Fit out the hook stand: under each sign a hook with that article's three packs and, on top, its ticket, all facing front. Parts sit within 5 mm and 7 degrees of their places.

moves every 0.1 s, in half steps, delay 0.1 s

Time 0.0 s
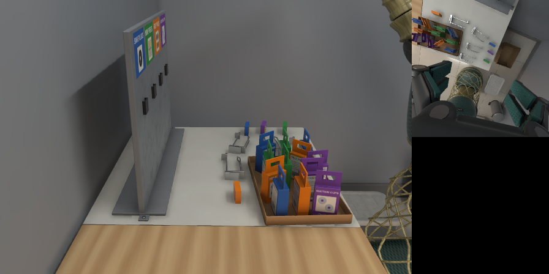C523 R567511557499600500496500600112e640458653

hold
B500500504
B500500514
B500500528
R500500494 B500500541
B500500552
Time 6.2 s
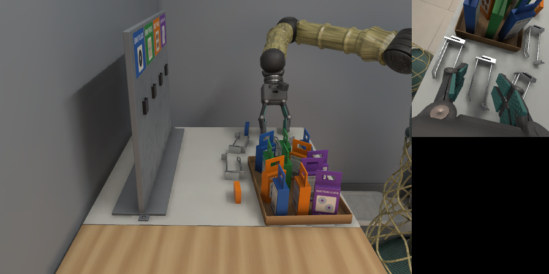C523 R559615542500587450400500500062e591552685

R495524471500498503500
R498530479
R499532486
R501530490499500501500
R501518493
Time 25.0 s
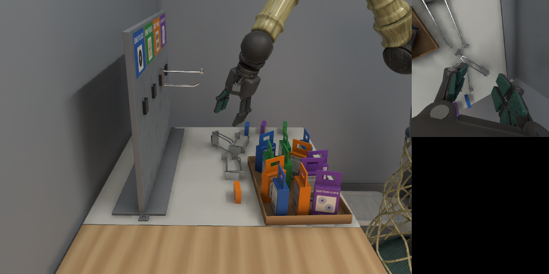C523 R523599530472595516421468553062e601458576

R529538543447468492500e482506658
R521532536454472493500e477524652
R514526529460478496500e473536641
R514524523464482497500e473550644
R512520522466482499500e474566650
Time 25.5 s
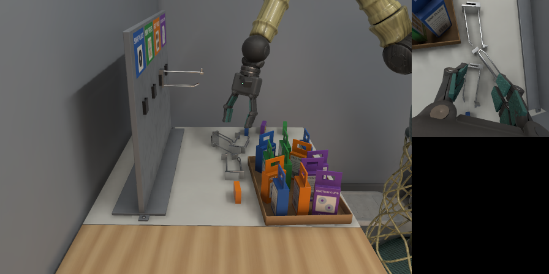C523 R528607539477593470409491540062e596465615

R511522524469484498500e474580650
R508522521472486498500e479590644
R509524514474486498500e482592622
R507524507484492499500e486566574
R504522504493496499500e487536532
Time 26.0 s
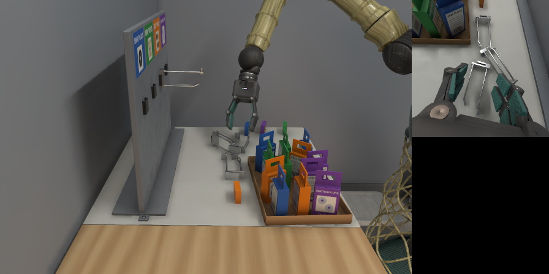C523 R530613544483583446404500529062e591486648

R503514500497498500500
hold
hold
hold
hold
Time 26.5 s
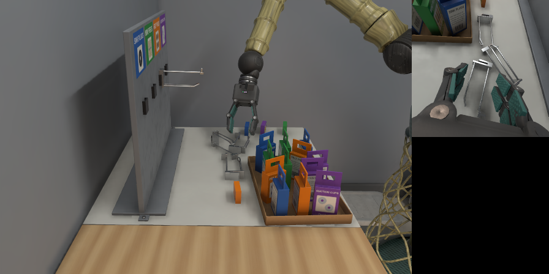C523 R531615544484582445404500529062e590488649

hold
R498508490500502500500
R495518482
R495526479
R496530483499502501500
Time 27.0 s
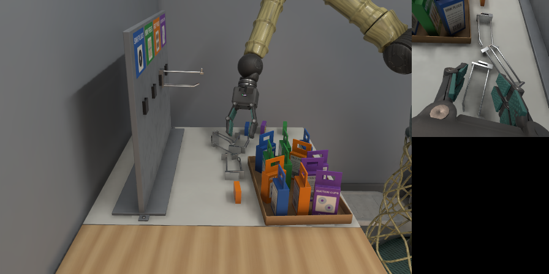C523 R530618541483582445404500529062e587489645

R498530487
R498524490
R500514494
hold
hold
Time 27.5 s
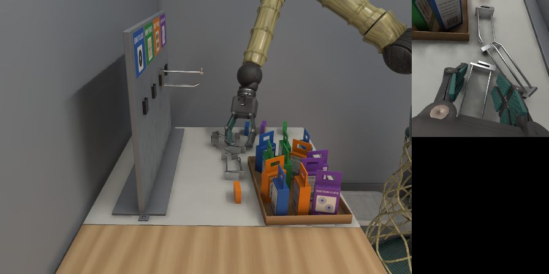C523 R529624539482582445405500530062e583491642

R503498500500500500472
hold
hold
hold
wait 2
R499480499503500500500
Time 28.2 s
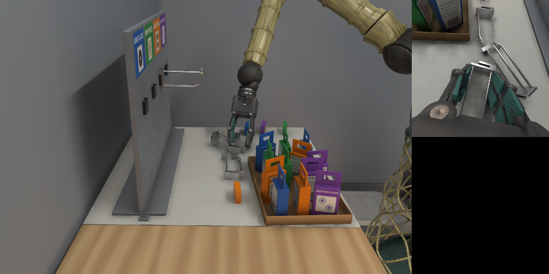C523 R529624539482582445405500530045e583491642

R496458496506502500500
R492452488514506499500e524430435
R488458481524512500500e524414389
R485462475530514500500e527414370
R483462477530514500500e531424366
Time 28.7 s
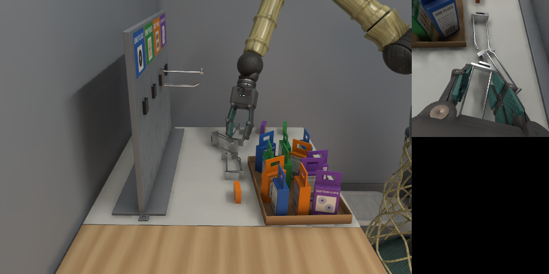C523 R527614536480588457407496536045e589473622

R481460477533516500500e534434360
R478460471534520501500e532446359
R476460467536520503500e531462366
R475458466540522504500e527476373
R466444458547530508500e525488363
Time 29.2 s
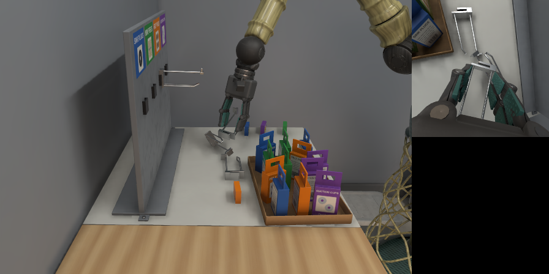C523 R521604529475596491414483548045e597461586

R455430445553536513500e519504355
R449418434558540523500e511522355
R446412431558540534500e501540363
R446410431556536546500e496550371
R446412431553530554500e492562379
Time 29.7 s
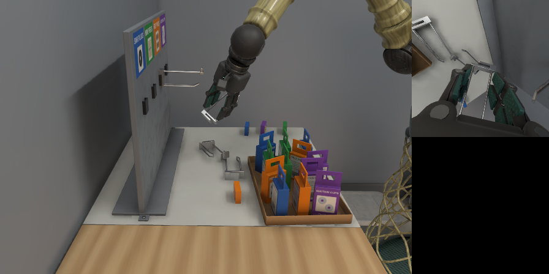C523 R508583513465580548441441556045e598468549

R448418436549522562500e510564368
R454426444548516563500e534566354
R463436452542510555500e536564370
R469452460534506545500e526562401
R469474480522502529500
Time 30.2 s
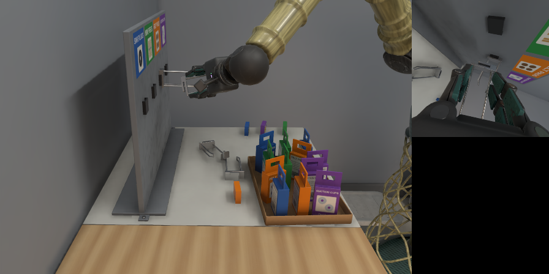C523 R495563498447529580491405528045e603485516

R470492494512500514500
R480498501
hold
R499500501
hold
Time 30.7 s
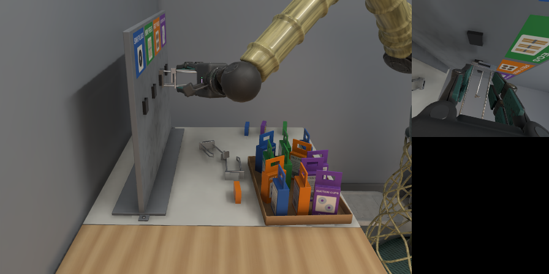C523 R491561496446517582501402521045e602490513

hold
hold
hold
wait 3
R500500503
hold
